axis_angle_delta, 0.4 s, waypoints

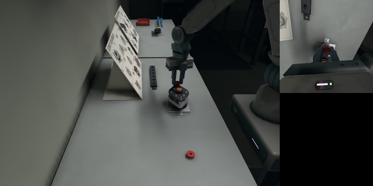R 421 -165 94, 0 0 -100, -96 -28 0, 26. Camera 572 650 563, 2 -84 -55, -100 -2 -1

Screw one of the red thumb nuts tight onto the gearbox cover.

position: 0.0 -0.1 -0.1; rotation: 0.01 0.00 -1.00 53.1; gripper: 0.0
